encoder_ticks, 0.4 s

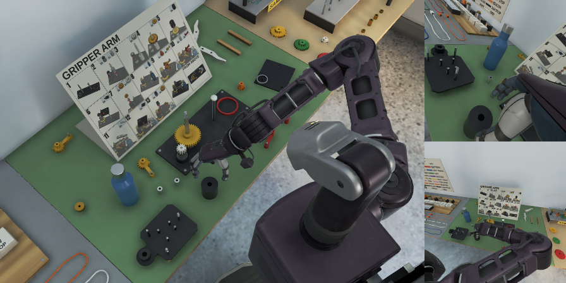R joints 94 38 -119 128 48 -33 66, 368 18 88, -20 17 -96, 64 77 0, 60, tips 12 3 105, 20 75 105, 6 76 105, -8 34 55, -18 33 50. Torso joints 608. Base. Camera -52 250 1022, 46 -26 -85, -50 -87 0
3122,2478,691,3502,2599,1676,2795,60,12,3,105,20,75,105,6,76,105,-8,34,55,-18,33,50,608,0,0,2048

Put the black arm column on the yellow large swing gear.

3089,2473,697,3495,2565,1667,2804,60,12,2,105,20,76,105,6,76,105,-8,34,54,-17,33,50,608,0,0,2048
